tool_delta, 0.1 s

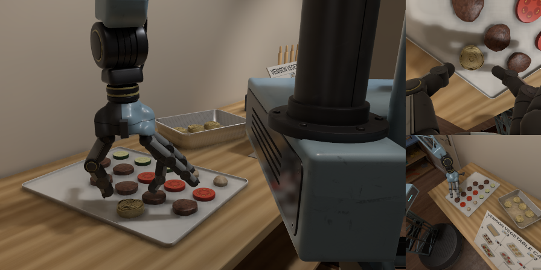R -141 330 690, 3 100 0, 99 -3 16, 67, tips 0 -46 176, 30 124 157, 0 44 178, -30 124 157. Camera 398, 1 31 95, 100 -2 0

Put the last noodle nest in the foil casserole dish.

R505497511500500500501t500500500i500499501m500500500r500500500
